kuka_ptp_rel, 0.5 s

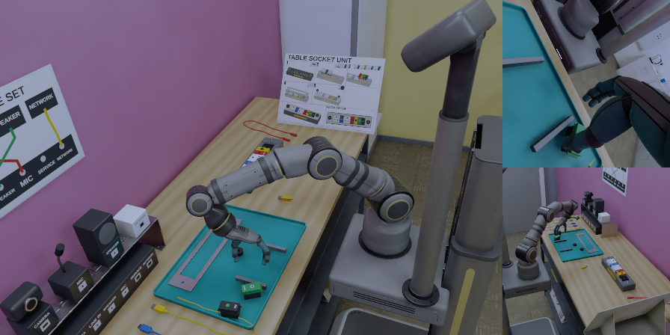R joints -36 41 5 64 15 109 -160, 352 288 88, -4 10 -99, -95 -33 0, 60, tips 13 3 105, 18 75 106, 4 76 105. Torso joints 443. Base. Camera -57 965 900, 40 -73 -56, -90 -43 -10

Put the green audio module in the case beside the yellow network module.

PTP_REL {A1 -4.53, A2 6.65, A3 2.50, A4 -7.95, A5 -4.89, A6 2.63, A7 -4.55}
GRIP(60.4)
